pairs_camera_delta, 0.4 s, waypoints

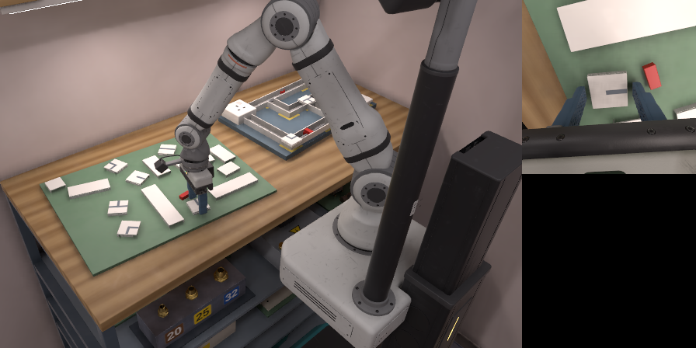R -170 74 1262, -3 79 61, -49 -54 68, 60. Base. Camera 1744, 4 -79 -61

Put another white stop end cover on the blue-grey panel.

position x=+0 y=+3 z=+2 grip=-22 | base forward=+0 left=+0 turn_left=+0.0
